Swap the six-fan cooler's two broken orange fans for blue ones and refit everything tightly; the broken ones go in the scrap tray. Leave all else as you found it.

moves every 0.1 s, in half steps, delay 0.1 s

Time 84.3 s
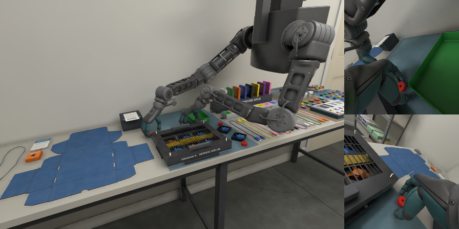C523 R464616476500600499424499435043t515517624i521576625m504573625r488574622e548557553 L514617495500600500599500483040t515481624i521428625m504425625r487426621e602584427

R501458502t500513499i500496500m500499500 L504462500t500498500i500499500m500499500
R504430495500494500500t501516497i500493499m500497499 L499430494500502500500t501490499i500504499m500503499
R509416488500482500500t500498501i500499501m500501500 L493410481500508500500t501484498i500508499m500505499
R520426479500468500500i500501500m500501500 L495418455500518500500t500499500i500501500m500501500
R531450470500456500500t499491501 L495444424500530500500t499505501i500497501m499501501
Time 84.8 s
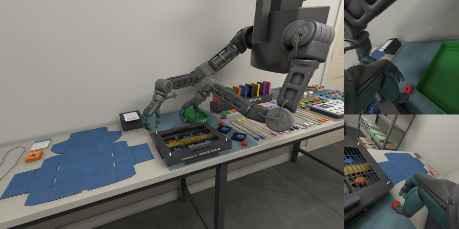C523 R466600474499600500433499426034t515524624i521573625m504573625r488574622e545555556 L514600491500600500597500477028t516472623i521432625m505427625r487426621e599582423

R540474470499450498500i500501500 L496474401500538500500
R544488472499446498500t500499500 L493490393500542500500
R545494478500446500500 L493498393499544498500i500499500
R546498483500446500500 L494500395499544498500
R547500489501446497500 L494500395502544499500
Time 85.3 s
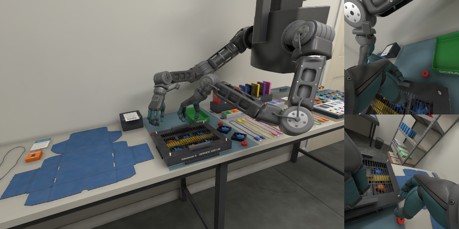C523 R477596468499600500470500404038t515520625i521574625m504573625r488574622e544553555 L513596466500600499584500445037t515479625i521427626m504427626r487426621e603572398

R547500494501446497500 L494498395502544499500
R546500499500444500500e494490494 L493498393500542500500
R544500504500444500500 L494500395500542500500
R539500507500452500500 L494500397502542499500
R532500507499462498500 L494500402502542499500
